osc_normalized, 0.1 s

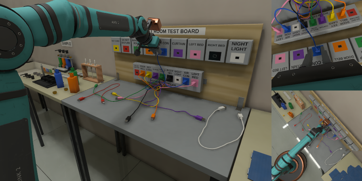R 802 348 273, 74 26 -62, -33 94 0, 27. Camera 208 -393 446, 47 79 -39, 85 -53 -5

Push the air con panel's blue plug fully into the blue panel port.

[0.000, 0.000, 0.000, 0.000, 0.000, 0.000, 0.51]
